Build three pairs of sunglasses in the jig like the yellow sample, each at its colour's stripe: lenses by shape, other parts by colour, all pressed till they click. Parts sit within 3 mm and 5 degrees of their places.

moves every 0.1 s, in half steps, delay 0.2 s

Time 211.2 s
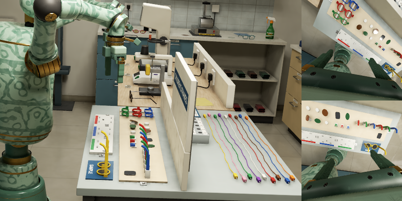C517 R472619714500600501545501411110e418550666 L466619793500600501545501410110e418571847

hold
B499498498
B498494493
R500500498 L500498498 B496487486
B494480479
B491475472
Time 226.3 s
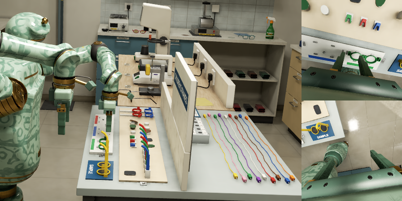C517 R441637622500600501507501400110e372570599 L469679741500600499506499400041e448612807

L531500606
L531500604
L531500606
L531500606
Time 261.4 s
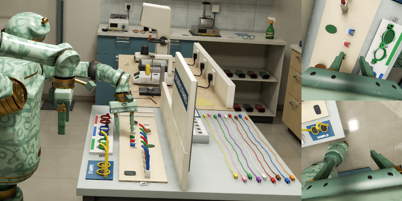C517 R441637622501600501507501400110e372570599 L487683745515596479403511479049e443636817

L563498581480488489500
L561502577480488491500
L548510561485492492500
L533516543487494494500
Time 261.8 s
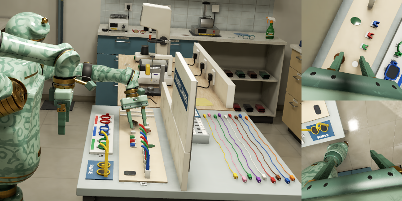C517 R441637622501600501507501400110e372570599 L500683762524591467406514470049e434641827

L518512522493496495500
L505504507
hold
hold
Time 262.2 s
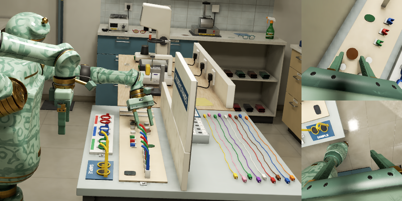C517 R441637622501600500507500400110e372570599 L506685770529587461407515466049e430644830

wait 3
L498498498
hold
hold
L500500500
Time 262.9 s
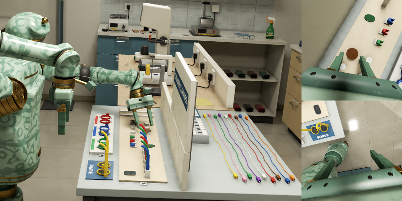C517 R441637622500600500507500400110e372570599 L506685769529587461407515466049e430644830

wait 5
L500492498509504503500
L500486498517510507500
L501486494526514510500
L503494493530518513500
